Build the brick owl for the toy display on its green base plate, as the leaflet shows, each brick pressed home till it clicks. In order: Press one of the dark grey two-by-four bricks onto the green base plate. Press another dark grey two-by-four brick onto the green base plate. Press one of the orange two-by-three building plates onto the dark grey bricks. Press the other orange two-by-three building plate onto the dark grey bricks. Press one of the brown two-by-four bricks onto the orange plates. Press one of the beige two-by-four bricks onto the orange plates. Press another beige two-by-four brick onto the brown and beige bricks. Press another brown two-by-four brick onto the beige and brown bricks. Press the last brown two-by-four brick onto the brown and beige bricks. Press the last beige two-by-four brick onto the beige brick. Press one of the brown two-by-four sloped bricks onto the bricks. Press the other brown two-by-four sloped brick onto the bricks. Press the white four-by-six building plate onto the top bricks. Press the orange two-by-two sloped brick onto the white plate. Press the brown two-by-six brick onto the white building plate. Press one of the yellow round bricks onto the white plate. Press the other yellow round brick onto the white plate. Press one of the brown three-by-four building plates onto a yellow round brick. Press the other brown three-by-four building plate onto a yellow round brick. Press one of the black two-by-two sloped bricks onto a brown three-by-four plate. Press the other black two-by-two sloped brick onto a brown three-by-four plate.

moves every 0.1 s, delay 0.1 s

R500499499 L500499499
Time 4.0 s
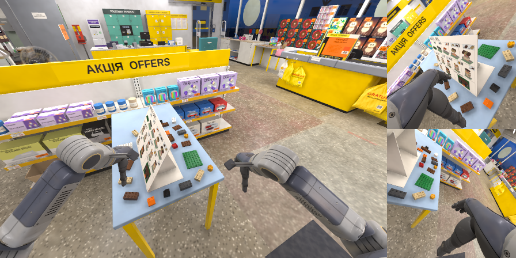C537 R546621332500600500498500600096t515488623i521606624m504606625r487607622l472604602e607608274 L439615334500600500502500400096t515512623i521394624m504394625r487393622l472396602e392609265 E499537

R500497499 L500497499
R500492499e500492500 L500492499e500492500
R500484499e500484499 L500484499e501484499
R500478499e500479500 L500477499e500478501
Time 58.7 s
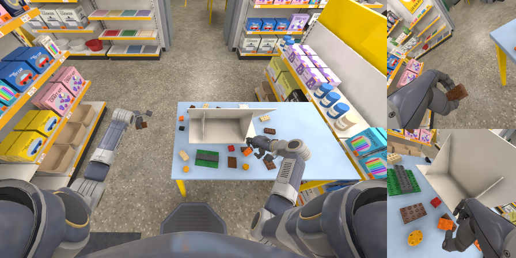C556 R578675330484599501466494594024t517520606i516575608m506544574r490540566l479539559e557635243 L423670369500600499529499404025t515473624i524433625m506433625r490457556l478459551e416624266 E500556

R503503495502531511500
R502503495503531511500
R501503496505531510500
R501503495506531510500
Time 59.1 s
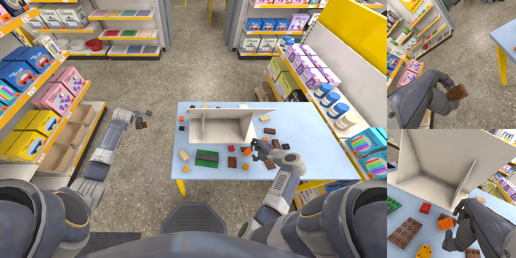C556 R579677329472595513509489599024t517520606i516575608m506544574r490540566l479539559e548635238 L423670369500600499529499404025t515473624i524433625m506433625r490457556l478459551e416624266 E500556

R501503495507531509500e463491486
R501503495508531508500
R500503495508529507500
R499503495508527505500
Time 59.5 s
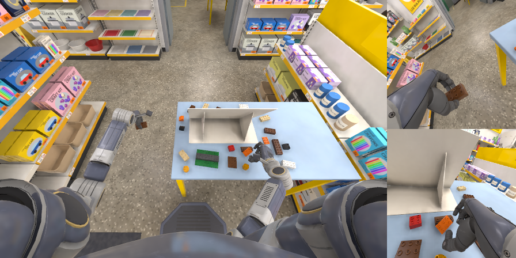C556 R579678328472587540560483578024t517520606i516575608m506544574r490540566l479539559e528629229 L423670369500600499529499404025t515473624i524433625m506433625r490457556l478459551e416623266 E500556

R500503496507522503500
R500502497506516502500
R500501498503508501500
R500501499501502500500
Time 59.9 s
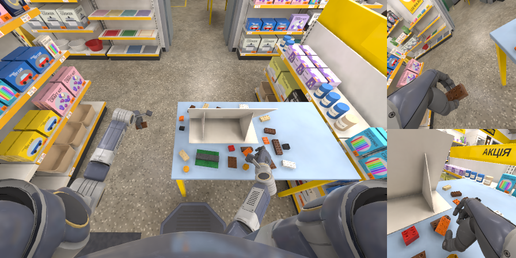C556 R579679328481582553578480559024t517520606i516575608m506544574r490540566l479539559e520625228 L423670369500600499529499404025t515473624i524433625m506433625r490457556l478459551e417623266 E500556

R501500499
R501500499500500500500 Li497519493m499516494
hold
hold
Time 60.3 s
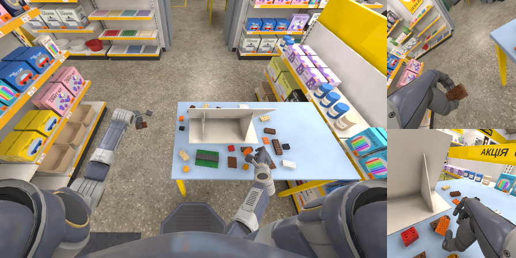C556 R579679328481582554578479559024t517520606i516575608m506544574r490540566l479539559e520625228 L423670369500600499529499404025t515473624i523433625m506433625r490457556l478459551e416623266 E500556

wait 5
R501500499
hold
hold
R499506503502502497500
R497512507503503494500
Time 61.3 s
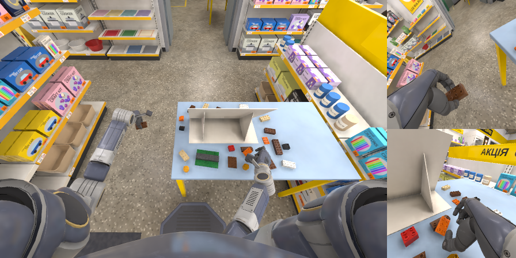C556 R579680329483582555578477558024t517520606i516575608m506544574r490540566l479539559e521625227 L423670369500600499529499404025t515473624i523433625m506433625r490457556l478459551e416623266 E500556

R496515509502503495500
R497514509501502496500
R498512507501501498500
R499508505t500503500i501496500
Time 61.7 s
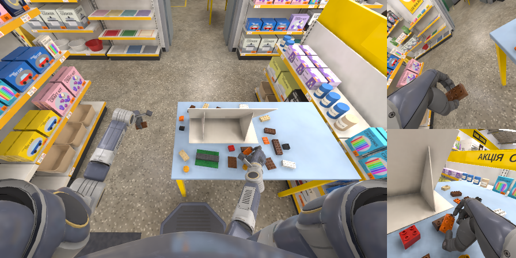C556 R578686333490581557578471555024t517520606i516575608m506544574r490540566l479539559e525627226 L423670369500600499529499404025t515473624i523433625m506433625r490457556l478459551e416623266 E500556

R500504502t500504500i501495500
Ri500495500
Rt499501500i500498499
Rt500505498i501494497m500500498r500500498l500500498
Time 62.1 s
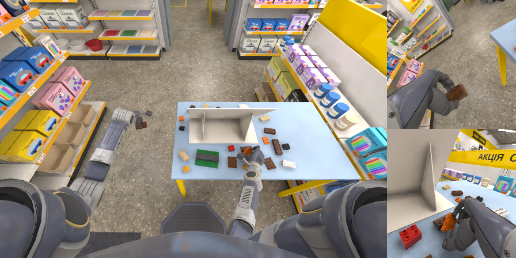C556 R578687334490581557579471555023t517521607i516573609m506544574r490540566l479539559e526628227 L423670369500600499529499404025t515473624i523433625m506433625r490457556l478459551e416623266 E500556

Rt500508497i502491496m500500497r500500497
Rt500509497i502490496m500500497l501500497
Rt500510497i501489496m500500497r500500497
Ri501489496m500500497r500500497l501501497
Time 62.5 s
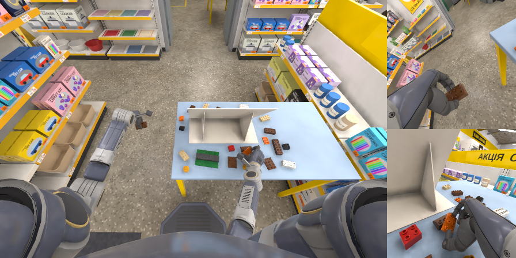C556 R578687334490581557579471555023t517520606i517573608m506544571r490540563l479539557e526628227 L423670369500600499529499404025t515473624i523433625m506433625r490457556l478459551e416623266 E500556

R501499498m500500497
R502494495499500500500m500500497r500500497l500500498
R503490492497498499500m500500497l500500498
R505490491491493498500m500500497r500501497l500500498
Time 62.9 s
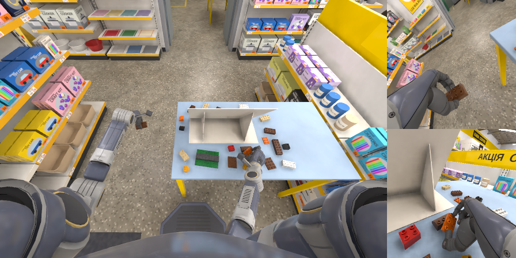C556 R578685332489583555578472557023t517520606i516573608m506544567r490540560l479540554e523626227 L423670369500600499529499404025t515473624i523433625m506433625r490457556l478459551e416623266 E500556

R507492490484489496500e481495527
R508496489480487494500m500501497r500501498l500501498
R508499489479486493500
R508502489479487492500
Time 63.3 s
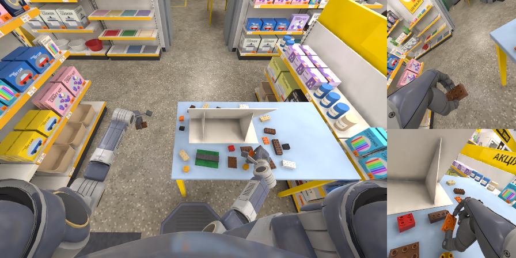C556 R581684327489595528563485576023t517520606i516573608m506545563r490541557l478541551e519626237 L423670369500600499529499404025t515473624i523433625m506433625r490457556l478459551e417623266 E500556

R508505490481487492500r500501499l500501499
R506506491484489492500
R504505493487491493500
R502503496493495496500r499502499
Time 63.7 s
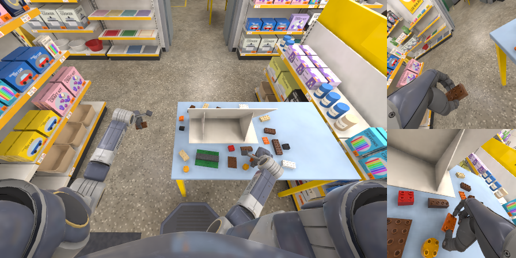C556 R584686322499600502548499588023t517520606i516573608m506545563r490542556l478542551e525629238 L423670369500600499529499404025t515473624i523433625m506433625r490457556l478459551e416624266 E500556

hold
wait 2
Lt503465485
hold
hold
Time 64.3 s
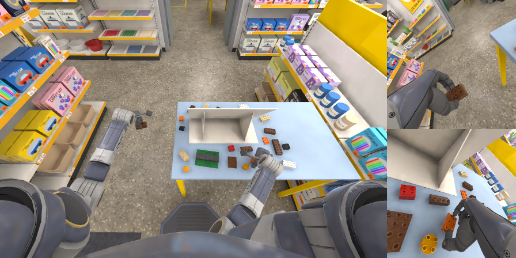C556 R585686322500600500547500588023t517520606i516573608m506545563r490543556l478542550e525629238 L423670369500600499529499404025t515473624i523433625m506433625r490457556l478459551e416624266 E500556

hold
hold
R501505499
R501509499
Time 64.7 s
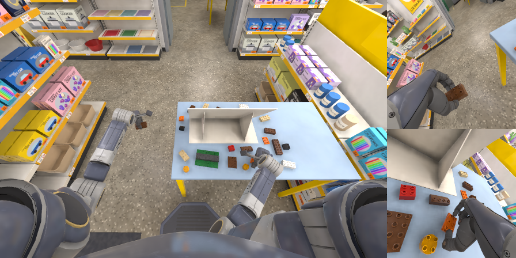C556 R585687322500600500547500588023t517520606i516573608m506545563r490543556l478542550e526629238 L423670369500600499529499404025t514473624i523433625m506433625r490457556l478459551e416623266 E500556

R500508499
R500505499t499508498i501492497
Rt500503499i501497499
R500499500t500499500i500501500
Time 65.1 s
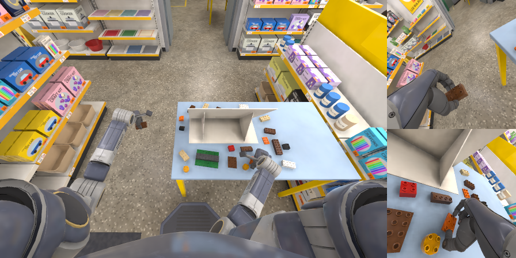C556 R584690322500600500547500588023t517520607i516573608m506545563r490543556l478542550e526629238 L423670369500600499529499404025t514473624i523433625m506433625r490457556l478459551e416623266 E500556

R500496500t500498500i500502500e498500503
R501493499t500499500i500501500e498499503
R501490499t500499500i500501500m500499503r500498502l500499502
R500488499m500499507r500499504l500499503
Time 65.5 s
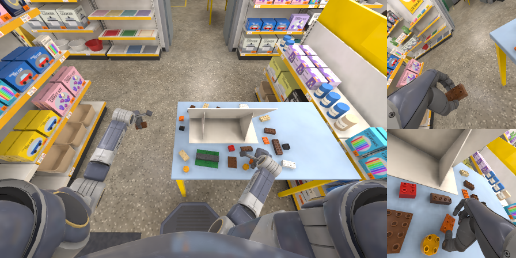C556 R585688322500600500547500588025t517519606i517574608m506545563r490543556l478542550e525629239 L423670369500600499529499404025t514473624i523433625m506433625r490457556l478459551e416623266 E500556

R500491499m500498507r500498507l501498506
Rm500500506l501499504
Rm500500505r500499503l500500502
Rt499500500r500500502l500500502
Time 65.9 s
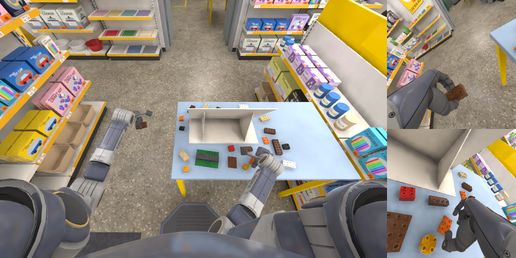C556 R584685322500600500547500588025t517519606i517575608m506543571r490541562l478540556e525629238 L423670369500600499529499404025t514473624i523433625m506433625r490457556l478459551e416624266 E500556

Rr500500502
hold
Rr500500502l501500502
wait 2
R499506498500501500500r500499501
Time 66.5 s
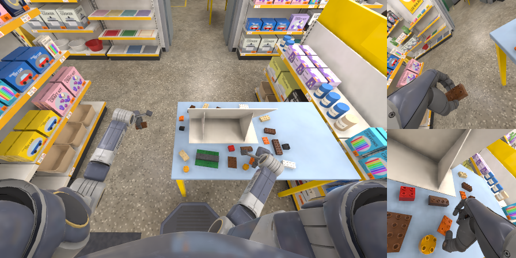C556 R585685322500600500547500588025t516519606i517575608m506543574r490541566l479540559e525629238 L423670369500600499529499404025t514473624i523433625m506433625r490457556l478459551e416624266 E500556

R499513497500502500500l500499501
R499514497
R500510498t500504500i500496500
R500505499t501505500i501495500
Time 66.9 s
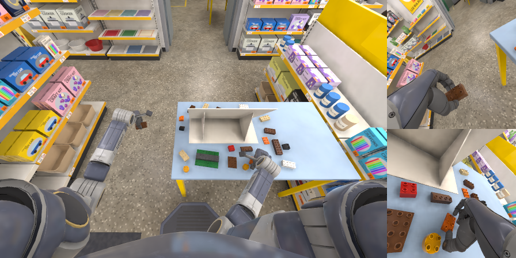C556 R584690321500600500549500587024t516519606i517574608m506543574r490540566l478539560e524629238 L423670369500600499529499404025t514473624i523433625m506433625r490457556l478459551e416624266 E500556

R501501499500501500500i501495500
Ri500495500
Rt500499499i500498499l500500499
Rt500503499i501495498m500500498r500500498l501501498
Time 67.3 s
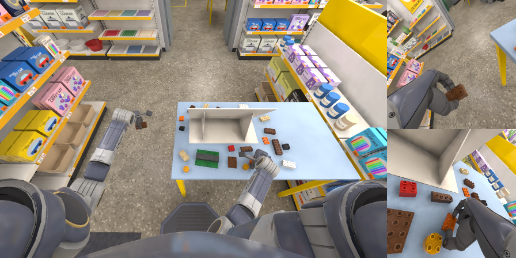C556 R584691321500600500549500587019t517522607i517569608m506543574r490540566l478539560e524629238 L423670369500600499529499404025t514473624i523433625m506433625r490457556l478459551e417624266 E500556

Rt500507498i501492497m500500497r500500497l501500497
Rt500506499i501494498m500500497l501501497 Lt505465486
Rt500503499i501496499m500500497r500500497
R500498499t500501499i501497499m500500497r500500497l501500497
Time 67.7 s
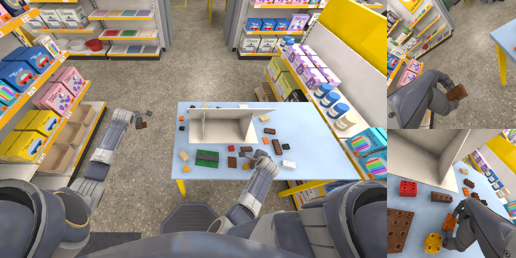C556 R584691321500600500549500587019t517522607i517569608m506543570r490540563l479540557e524629238 L423670369500600499529499404025t514473624i523433625m506433625r490457556l478459551e416624266 E500556

R500488499m500500497r500500497l500500498
R498477500500499500500m500500497r500500497l500500498
R485473501500497500500m500500497r500501497l500500498e489495499
R470475502500494500500e481491496
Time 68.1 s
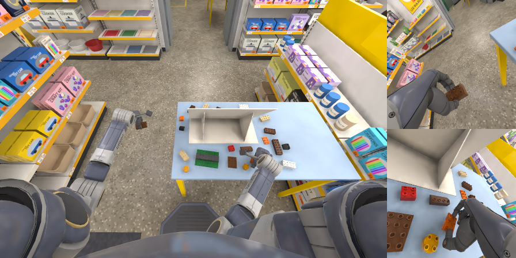C556 R583684321500600500548500588019t517522607i517570608m507543567r490540560l479540554e524629238 L423670369500600499529499404025t514473624i523433625m506433625r490457556l478459551e416623266 E500556

R458483503500491500500t500502499m500501498r500501498l500501498e479488491
R450492503500489500500m500501498e479486488
R446497504500489500500r500501499
R446498504500489500500t500501499m500501499l500501499
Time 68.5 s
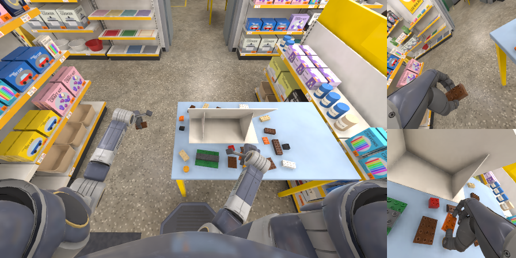C556 R560678323500600500534500594019t517522607i517570608m507544564r490541558l478541552e512621233 L423670369500600499529499404025t514473624i523433625m506433625r490457556l478459551e417624266 E500556

R447498504500489500500r500501499
R447497504500489501500r500501499e485486491
R450497504500490501500
R454498503500491501500
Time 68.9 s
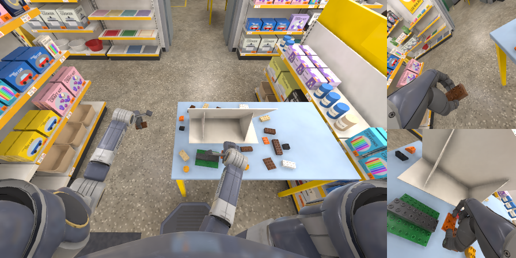C556 R539677325500600500519500598020t517522606i517570608m506545564r490542557l478541551e507617229 L423670369500600499529499404025t514473624i523433625m506433625r490457556l478459551e417624266 E500556

R463499502500492500500
R474499501500494500500
R487499500
hold
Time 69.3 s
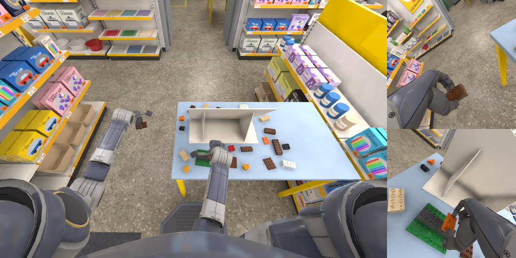C556 R524676326500600499509501600020t517522606i517570608m506545564r490542557l478541551e504613226 L423670369500600499529499404025t514473624i523433625m506433625r490457556l478459551e417623266 E500556

hold
hold
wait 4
R503507500501502500500
R504514501501504500500
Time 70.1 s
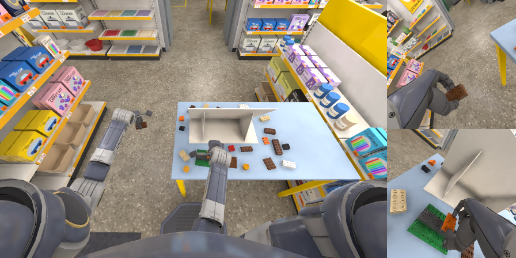C556 R524676326500600499509501600020t517522606i517570608m506545564r490542557l478541551e504613226 L423670369500600499529499404025t514473624i523433625m506433625r490457556l478459551e417624266 E500556

R503515501
R502512500
R501508499
R501504499
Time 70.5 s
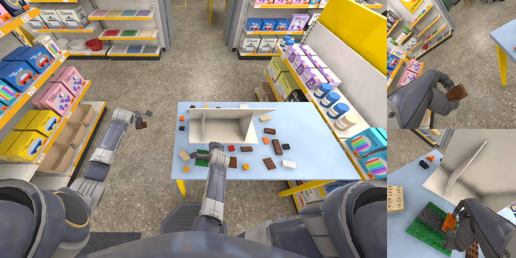C556 R525683326500600500513500599020t517522606i517570608m506545564r490542557l478541551e504614227 L423670369500600499529499404025t514473624i523433625m506433625r490457556l478459551e417624266 E500556

R500502498
hold
R501500499r499501500
R502500499t500502500i500495498e498499502
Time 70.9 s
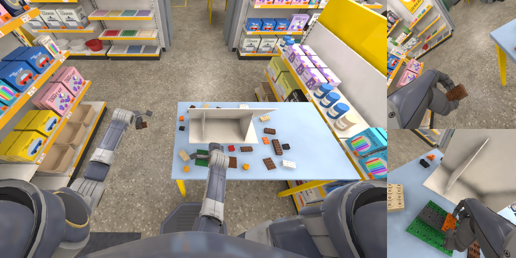C556 R525683326500600500513500599020t517522606i517570608m506545564r490542557l478541551e505614227 L423670369500600499529499404025t514473624i523433625m506433625r490457556l478459551e417624266 E500556

R502501500t500501500i500496499m500500499r500501499
R501501501
R500503500t500502499i500496498
R501505499t501503499i501495498
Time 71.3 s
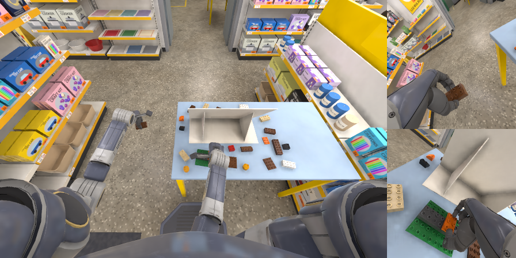C556 R525683327500600500513500599020t517522607i517570608m507545563r490543556l478541551e504614228 L423670369500600499529499404025t514473624i523433625m506433625r490457556l478459551e417624266 E500556

R501508498t501504499i501494498
R500511498t500505499i501493498
R500511498499500500500t500506498i501492497
R500514497
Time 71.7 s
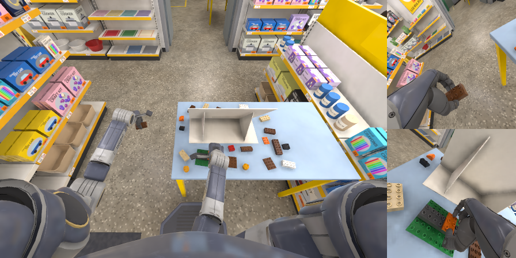C556 R525685327500600501513499599020t517522606i517570607m507545563r490543556l478541551e505614228 L423670369500600499529499404025t514473624i523433625m506433625r490457556l478459551e417624267 E500556

Ri501491498
hold
hold
R500509498t500503500i501495500
R500506499t500501500i500499500
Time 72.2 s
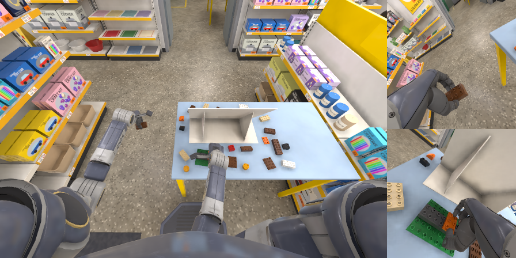C556 R525685327500600501513499599020t517523605i517571606m507545563r490543556l478541551e505614229 L423670369500600499529499404025t514473624i523433625m506433625r490457556l478459551e417624267 E500556

R501502499t500498500i500501500
R501499499500500500500i500502500
R501497500
R500497499
